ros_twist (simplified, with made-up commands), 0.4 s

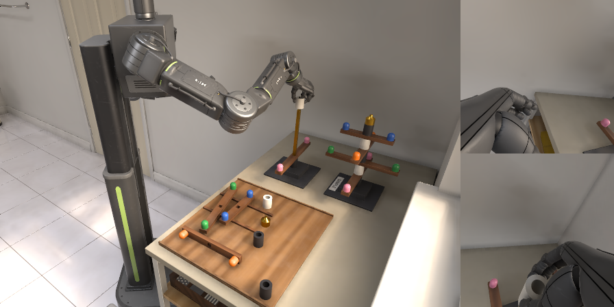R 595 -7 322, -1 33 -94, 100 10 3, 22, tips 13 18 104, 20 51 105, 5 54 105, -9 36 47, -18 35 43. L 370 260 200, 61 -61 -51, -63 -76 16, 81, tips 13 10 103, 18 -89 104, 3 -90 105, -11 -90 102, -24 -88 86. Base. Camera 257 -1151 742, 5 87 -49, 100 -6 -1

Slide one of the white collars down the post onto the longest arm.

right_twist: {linear: {x: 0.000, y: -0.002, z: -0.060}, angular: {x: 0.00, y: 0.00, z: 0.00}}
right_gripper: {position: 0.007}
right_thumb: {thumb_x: 0.000, thumb_y: 0.000, thumb_z: 0.000}
right_index: {index_x: 0.000, index_y: 0.000, index_z: 0.000}
right_middle: {middle_x: 0.000, middle_y: 0.000, middle_z: 0.000}
right_ring: {ring_x: 0.000, ring_y: 0.000, ring_z: 0.000}
right_little: {little_x: 0.000, little_y: 0.000, little_z: 0.000}
left_twist: {linear: {x: 0.000, y: -0.001, z: 0.000}, angular: {x: 0.00, y: 0.00, z: 0.00}}
left_gripper: {position: 0.081}
left_thumb: {thumb_x: 0.000, thumb_y: 0.000, thumb_z: 0.000}
left_index: {index_x: 0.000, index_y: 0.000, index_z: 0.000}
left_middle: {middle_x: 0.000, middle_y: 0.000, middle_z: 0.000}
left_ring: {ring_x: 0.000, ring_y: 0.000, ring_z: 0.000}
left_little: {little_x: 0.000, little_y: 0.000, little_z: 0.000}
cmd_vel: {linear: {x: 0.000, y: 0.000}, angular: {z: 0.000}}
